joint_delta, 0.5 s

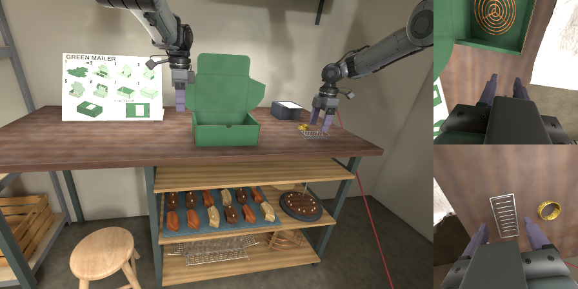R joints -16 16 9 86 -46 -64 -49, 289 -360 59, 0 1 -100, 100 -4 0, 76. L joints -29 5 -5 113 -17 -83 -65, 251 207 142, 0 0 -100, -100 -1 0, 36. Torso joints 712. Base. Camera -452 206 336, 89 -17 -43, -16 -99 6

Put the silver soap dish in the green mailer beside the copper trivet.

R513513458459550524487491 L500504496500502500504500 B500500500
